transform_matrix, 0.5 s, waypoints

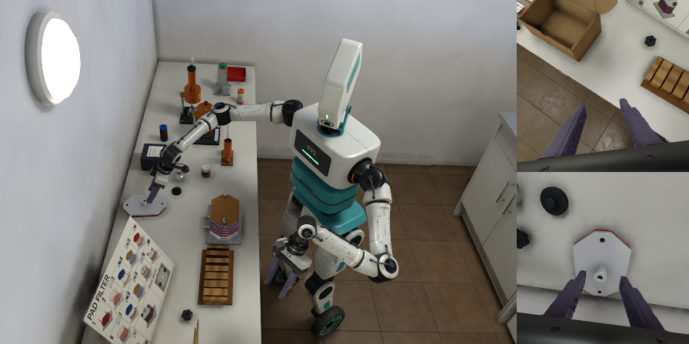R 639 -420 83, 34 -21 -92, 54 84 0, 60. L 509 301 205, 41 5 -91, 13 -99 0, 60. Base. Camera 1138 945 1553, -46 -58 -68, -82 56 7
right matrix: -0.773 0.536 0.339 0.639 0.492 0.844 -0.213 -0.420 -0.400 0.002 -0.916 0.083; gripper: 0.060
left matrix: 0.905 0.129 0.406 0.509 0.119 -0.992 0.051 0.301 0.409 0.002 -0.913 0.205; gripper: 0.060
base: 0.000 0.000 0.000

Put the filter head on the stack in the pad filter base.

right matrix: -0.771 0.536 0.343 0.660 0.489 0.844 -0.220 -0.441 -0.408 -0.002 -0.913 0.034
left matrix: 0.905 0.129 0.406 0.509 0.118 -0.992 0.051 0.301 0.409 0.002 -0.913 0.205
